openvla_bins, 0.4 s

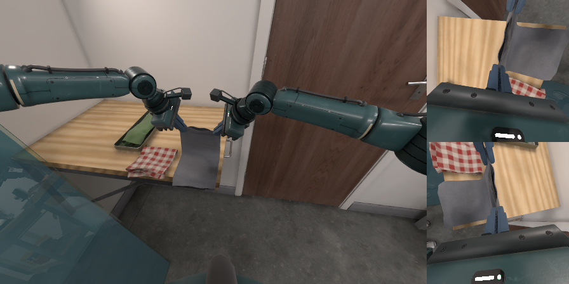R 14 -36 555, -47 32 83, 13 -90 42, 3. L -105 -49 570, 34 44 83, -13 90 -43, 3. Base. Head 2 38. Camera 1260, 0 -79 -61

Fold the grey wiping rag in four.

125 145 111 142 129 127 8 125 145 112 142 129 127 8 128 128 128 128 128
